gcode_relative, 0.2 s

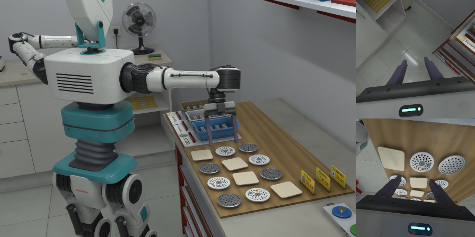R 255 -468 900, -41 -27 -87, 56 -83 -1, 98. L 489 290 1040, 42 0 -91, 0 -100 0, 60. Base. Camera -1221 -1027 1665, 82 43 -38, 44 -90 -7

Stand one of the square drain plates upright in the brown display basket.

T1 G91 G1 X-39.2 Y-38.4 Z-6.3 A-3.4 B5.5 C-0.6 S103.0
